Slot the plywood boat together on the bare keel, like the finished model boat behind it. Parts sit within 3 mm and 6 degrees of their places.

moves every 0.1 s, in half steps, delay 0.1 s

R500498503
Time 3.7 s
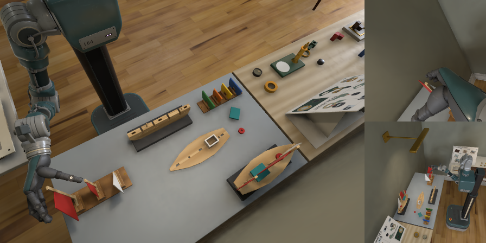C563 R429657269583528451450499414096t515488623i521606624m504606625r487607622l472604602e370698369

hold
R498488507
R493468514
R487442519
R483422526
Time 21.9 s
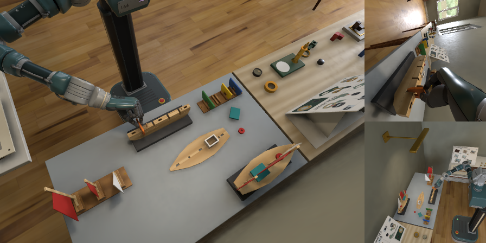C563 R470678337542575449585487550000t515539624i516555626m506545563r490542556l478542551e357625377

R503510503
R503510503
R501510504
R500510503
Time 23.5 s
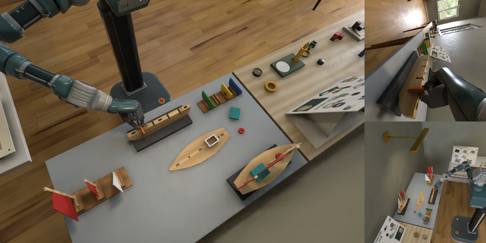C563 R471682337542576449585487551000t515537625i516557626m506545563r490542556l478542551e358625376

Rt500491500i499508500m500499504r500500503l501498502
Rt500493500r500499504l500499503
Rm500499508r501497504l501498505
Rt501497500m500500505r500499505l500499503
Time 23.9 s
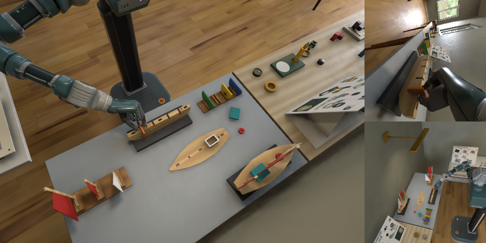C563 R471682337542576449585487551008t514530624i515562626m506544566r490542559l478541553e358625376

Rm500501504
Rt501498500i499503500m500500502r500500504l500500502
R501492504t501498500m500500502r500500502
R501478504m500500502r500500502
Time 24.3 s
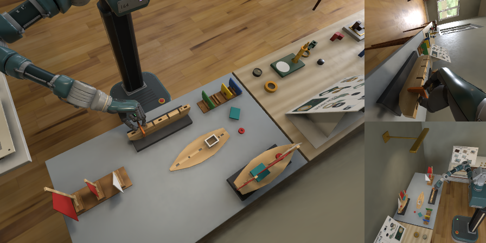C563 R470682337541576449585487551010t515528624i515563625m507544572r490540564l478540557e358625376

R508466506i499503500m500500502r500500502l501500502
R519462513t500501500i500502500
R540464524i500499500
R563470538i500499500l500499501
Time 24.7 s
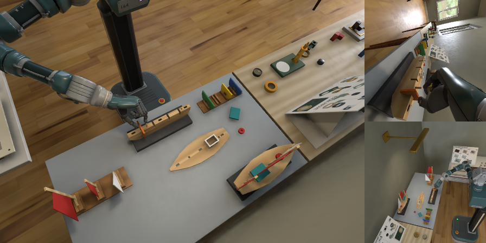C563 R474675339541575449585487551011t515528624i515566625m507544574r490540566l479540559e359624375

R582476551
R591484558500500503500e565510453
R595492560
R597498561
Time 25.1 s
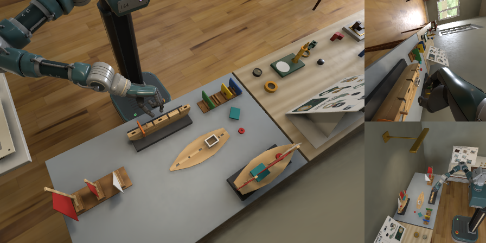C563 R489672348541576449585488551010t515529624i515565625m507544574r490540566l478539560e367626369

R597504564
R597506564
R595508563
R594512561
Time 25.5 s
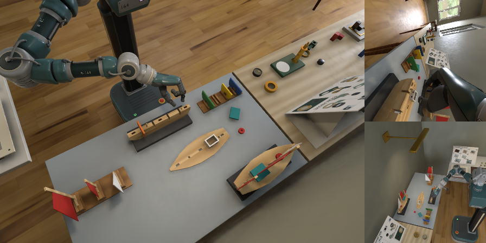C563 R511673362541576449585488551010t515529624i515565625m507544574r490540566l478539560e391635359

R592516563498500501500
R594516564
R594516564e610534501
R592518563e609530508
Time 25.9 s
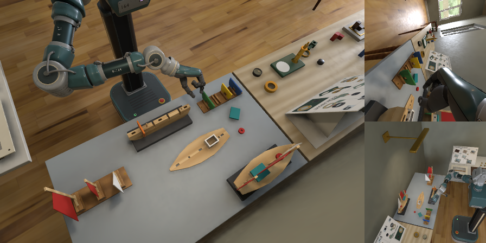C563 R527676372540576449585489551010t515529624i515565625m507544574r490540566l478539560e408642357

R593520560498500501500
R593522560
R594520561
R592522563500500500500
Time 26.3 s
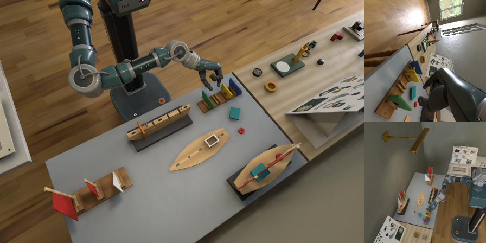C563 R548681386539576448586490551010t515529624i515565625m507544574r490540566l478539560e436650362

R588520558
R583518552500500500500
R571516541
R556512533500500500500
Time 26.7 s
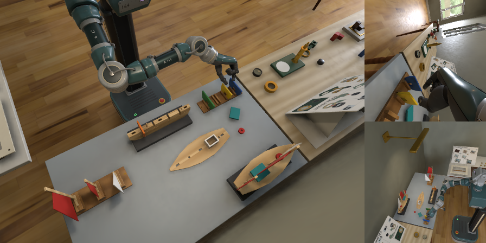C563 R565684396539576448586491551010t515529624i515565625m507544574r490540566l478539560e453653371

R535508522
hold
hold
R498500501500500500500
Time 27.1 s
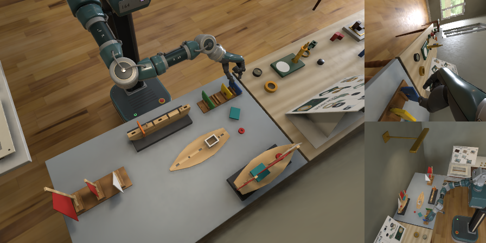C563 R570686399539576448586491551010t515529624i515565625m507544574r490540566l478539560e458654374

hold
hold
R500508500
R500518497e500500500
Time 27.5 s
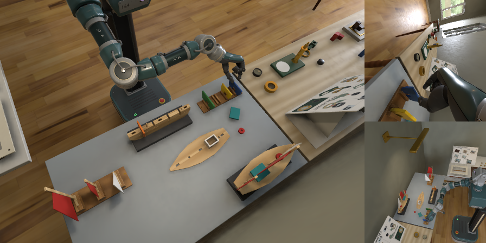C563 R570686399539576448586491551010t515529624i515565625m507544574r490540566l478539560e458654374

R502524496
R503522497
R502520499
R502518499
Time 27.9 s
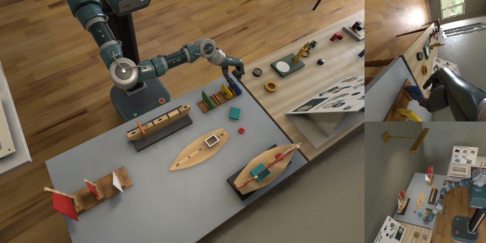C563 R570691398539576448586491551010t515529624i515565625m507544574r490540566l478539560e457655375

R502512499
hold
hold
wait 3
R497498500
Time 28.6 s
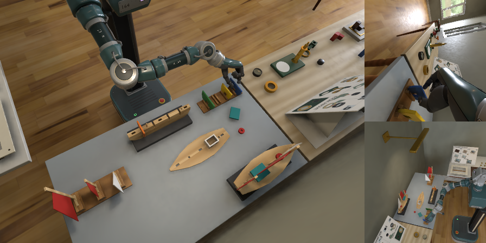C563 R571692397539576448586491551010t515529624i515565625m507544574r490540566l478539560e457656375

hold
hold
R500500503
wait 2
Rt500504500i501495500
hold
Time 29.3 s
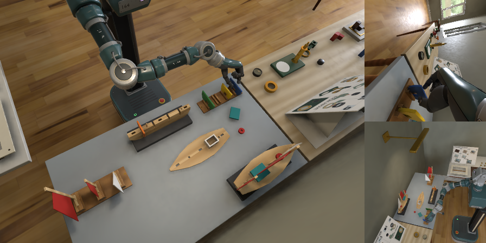C563 R570692397539576448586491551010t515529624i515565625m507544574r490540566l478539560e457656375

Rt500504500
Rt499504500i500495500
Rt500504500i500495500
Rt500504500i500495500
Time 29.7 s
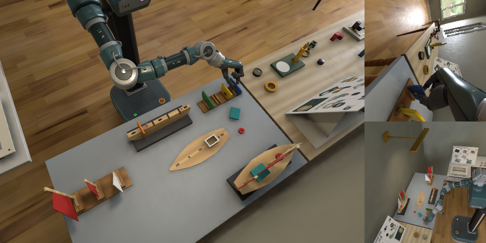C563 R570692397539576448586491551001t515534624i516558626m507544574r490540566l478539560e457656375

Rt500504500i501495500
Rt500504500i501495500
Rt500501500i501497500
Rt501505498i501494497r500500499l501500499
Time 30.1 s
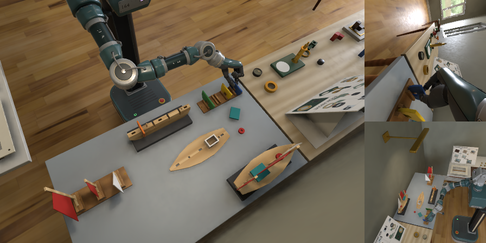C563 R570692397539576448586491551000t515537625i516555626m507544574r490540566l478539560e457656375

Rt501509497i501490496m500500497r500500497l501500497
Rt501512495i501489495
R500498503t501511496m500500497r500500497
R500494503t502512496i502489496m500500497r500500497l501501497
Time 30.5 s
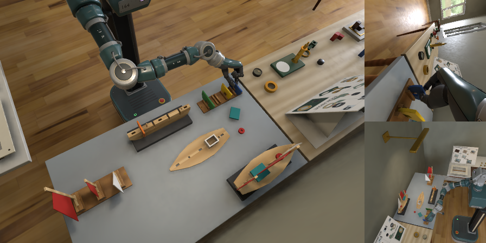C563 R570692397539576448586491551000t515538624i516554625m507544571r490540564l479539557e457656375

R500486503m500500497
R498480501m500500497r500500497
R498476501t501511497m500500497r500500497l500500498
R498472501
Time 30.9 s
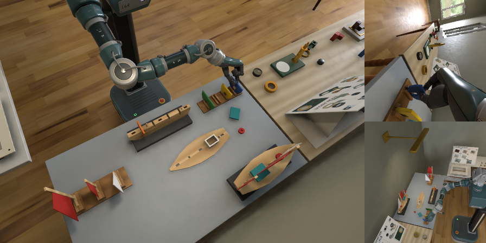C563 R570690397539576448586491551000t515538624i516554626m507544568r490540561l479540554e457655374

R496464501m500500497r500501497l500500498
R489452502
R469442498t502511496m500500497l500501499
R444436488
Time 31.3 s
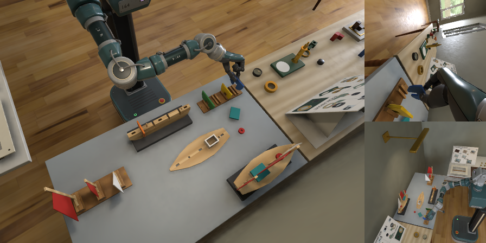C563 R568680397539576448586491551000t515538624i516554626m507544564r490541557l479540552e456650371

R421440474m500501498r499501499l500501499
R406452463e417470451
R401462454
R401470448r500501499l500501499
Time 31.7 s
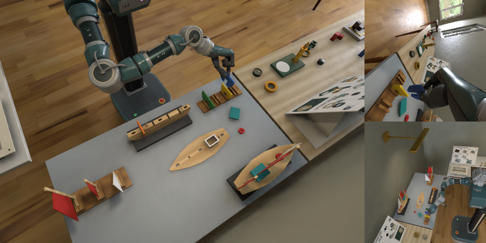C563 R550670390539576448586491551000t515538624i516554626m507545563r490542557l478541551e440645362

R403476444
R406480442498500501500
R406484439
R408486437
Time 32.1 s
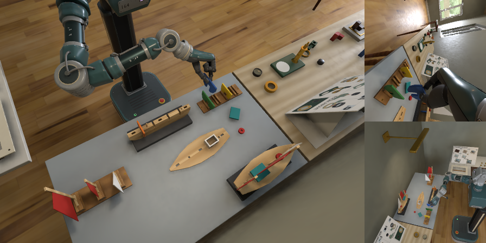C563 R533666379539576448586491551000t515538624i516554626m507545563r490542556l478542551e424642357

R406490436
R408494435e381462507
R408496435
R408498435
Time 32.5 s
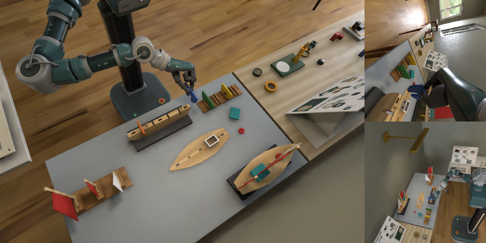C563 R514664365539576448586491551000t515538624i516554626m507545563r490542556l478542550e400636357

R408502437
R408506437
R412510442
R417514448
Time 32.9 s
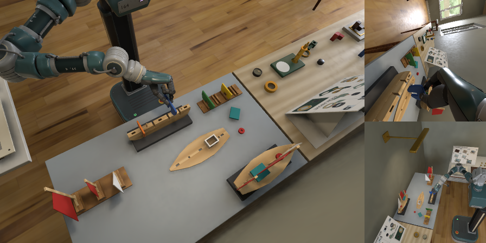C563 R495665352539576448586491551000t515538624i516554626m507545563r490542556l478542550e378629363

R432518459
R449520473
R470522484
R488524495
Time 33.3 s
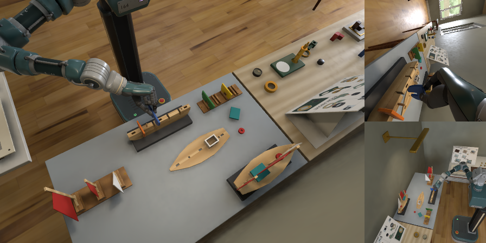C563 R482668344538576448586491550000t515538624i516554626m507545563r490542556l478542550e365626370

R497522503
hold
hold
hold
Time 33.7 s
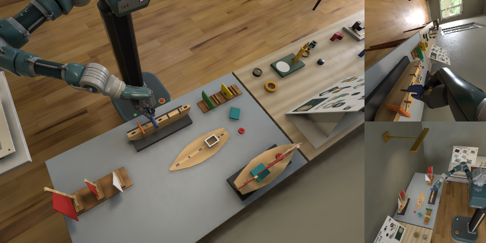C563 R481672344538577448586491550000t515538624i516554626m507545563r490542556l478542550e364627371

hold
hold
R503500503
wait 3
R501502504499500496500
R500504506499500493500
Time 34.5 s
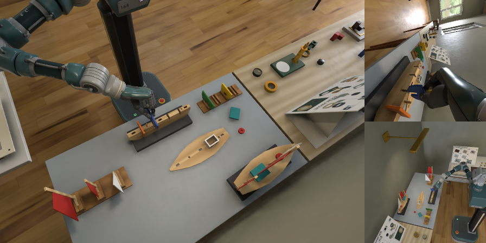C563 R482672344539576448586490550000t515538624i516554626m507545563r490542556l478542550e364627371

R498510504500500494500
R500512503
R503520503
R503524503
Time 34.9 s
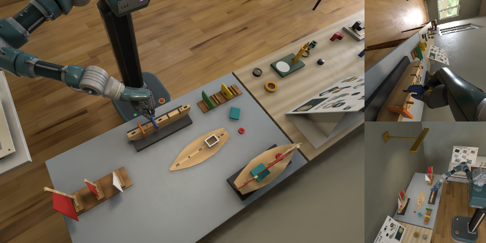C563 R481674344541575449586488550000t515538624i516554626m507545563r490542556l478542550e363628372

R501526504t503510497r500501500
R501526502
R501522502
R500518503
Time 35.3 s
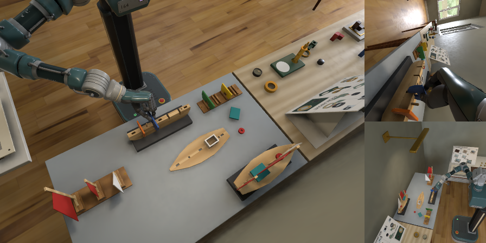C563 R482678344541575448585488550000t514538624i516554626m507545563r490543556l478542550e364629372

R500514503
R500514503
R501514502
R501514502
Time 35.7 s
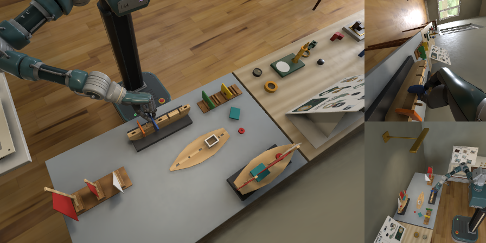C563 R482680344541575448585488550000t515538624i516554626m507545563r490543556l478542550e364630372

hold
R500508503
Rt505510497
hold
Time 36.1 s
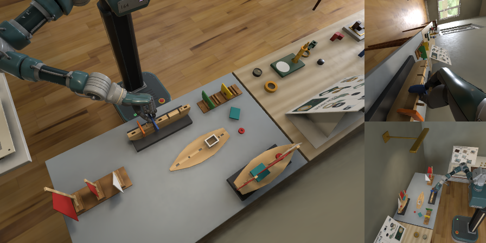C563 R482681344541575448585488551000t515538624i516554626m507545563r490543556l478542550e364630372

hold
Rt502505498i501494498
Rt499500500i500501500
Rt499499500
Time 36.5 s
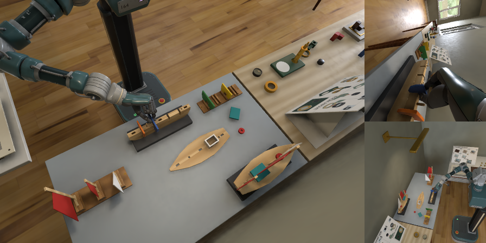C563 R481682344541575448585488551000t515538624i516555626m507545563r490543556l478542550e364630372

Rt500499500i500502500
Rt500498500i500502500
Rt500497500i500502500
Rt500492500i499508499m500499504r500498503l500499503
Rt500494500r500497504
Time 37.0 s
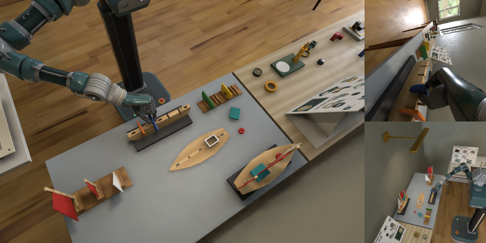C563 R481682344541575449586488550001t515535624i516557626m507545563r490543556l478542550e364630372

Ri499506500m500499508r500498506l501498506
Rt500498500m500500505r500499503l500499503
R501492504t501498500r500500502e497490500
R501478504m499500502r500500502l501499503
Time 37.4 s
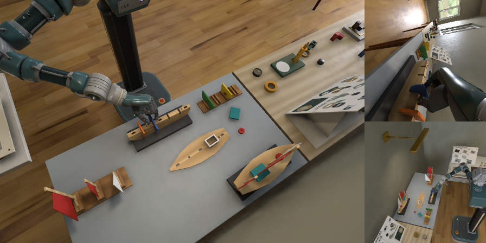C563 R481682344541575449586488550009t514530624i515565625m507544570r490540562l478540556e364630372

R507466508m499500502
R513464515r500500502
R532466528498500501500m500500502r500500502l500500502
R556470539m500500502r500500502
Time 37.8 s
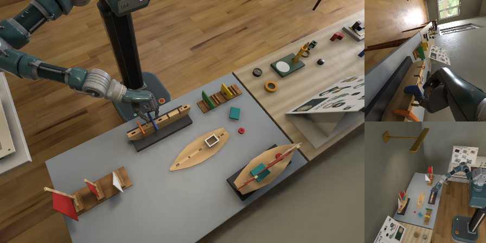C563 R482677345541575449586488550010t515529624i515565626m506544572r490540564l479539558e364628371

R579474550500500503500m500500502r500500502
R590482554500500503500
R596490554498500504500
R597502553
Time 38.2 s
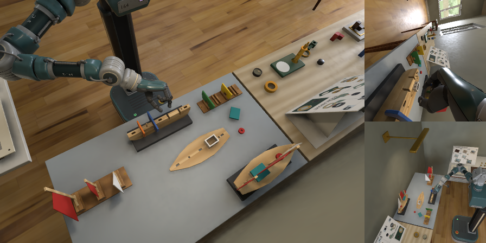C563 R499672355539576448586490551010t515528624i515565626m506544574r490540566l479539560e381634362

R597508553498500501500
R596516554498498501500
R593524557500498503500
R590530557e604536497
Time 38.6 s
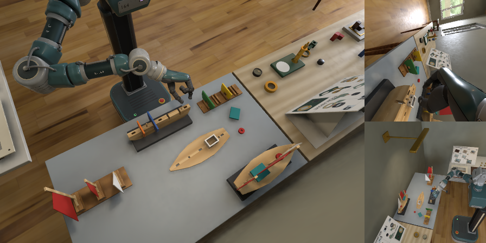C563 R518674365538576448585492551010t515528624i515565626m506544574r490540566l479539560e403643358

R583534558498500501500e596534503
R573536553498500501500e584534511
R558538545498500501500
R541536531498500501500
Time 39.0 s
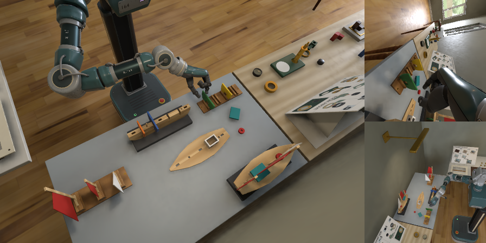C563 R533680374537576448586494551010t515528624i515565626m506544574r490540566l479539560e418648359

R524526519
R511514509
hold
hold
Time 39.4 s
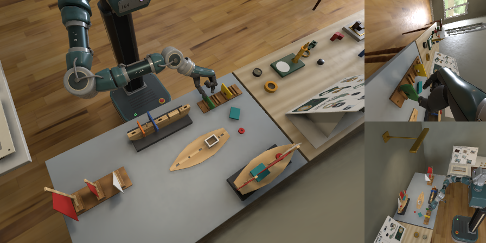C563 R538686379537576447586494551010t515528624i515565626m506544574r490540566l479539560e424652362

hold
R501510502
R502520499
R502524499
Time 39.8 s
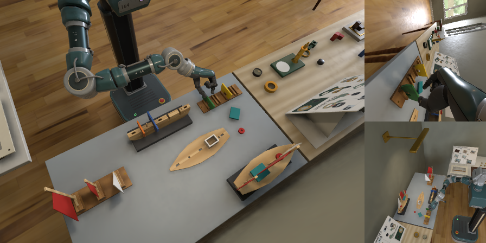C563 R539688378537576447586494551010t515528624i515565626m506544574r490540566l479539560e424654362

R502522499
R503520497
R503518497
R503510500
